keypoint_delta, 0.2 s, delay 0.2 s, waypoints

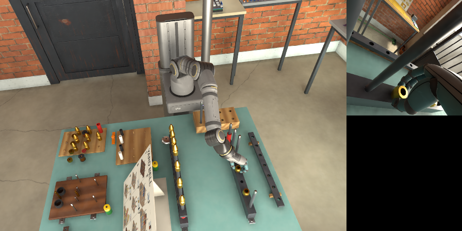R 230 1007 612, 4 100 -1, 92 -4 -39, 20, tips 13 23 104, 20 56 105, 5 55 105. Base. Camera 1070, -4 73 68, 100 5 0

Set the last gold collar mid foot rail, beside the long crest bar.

R502498500514499495488500506t501509498i499494498m501496499 B500500500
